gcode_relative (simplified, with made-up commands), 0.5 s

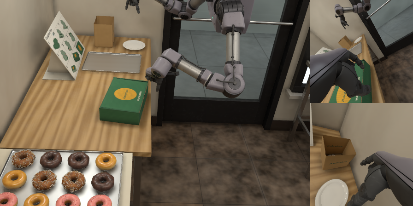R 500 -530 1101, -4 4 -100, 66 -75 -5, 71, tips 15 -12 123, 26 104 125, 5 43 74, -11 40 66, -27 38 60. L 357 261 1003, 3 -17 -98, -17 97 -17, 30, tips 15 -16 125, 23 -77 126, 5 -43 74, -11 -40 66, -27 -38 59. Base. Camera 444 1748 1922, -5 -82 -57, -100 2 5

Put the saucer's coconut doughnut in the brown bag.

T2 G91 G1 X0.0 Y0.0 Z0.0 A0.0 B0.0 C0.0 S29.3
M100 (base) -21.8 1.0 0.0
